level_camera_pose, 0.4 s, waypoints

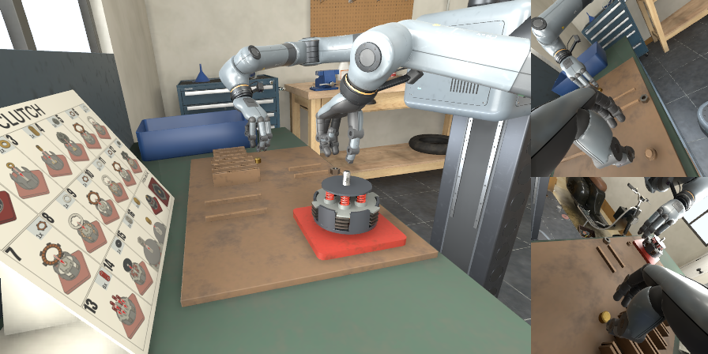R -37 243 843, -7 100 -5, 55 0 -84, 31, tips 16 23 124, 26 70 124, 6 70 125, -13 40 66. L 147 202 610, -1 100 -1, 43 0 -90, 42, tips 17 -16 124, 26 -74 125, 6 -75 125, -13 -40 66. Base. Camera 310, -2 38 92, 100 6 0
R491561461493600495555500416031t500500500i500500500m500500500r500500500 L537550402499600499543500410042t500500500i500500500m500500500r500500500 B500500500

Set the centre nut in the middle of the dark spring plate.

L541557425500600500496500400028t501487498i500507499m500507499r500500498
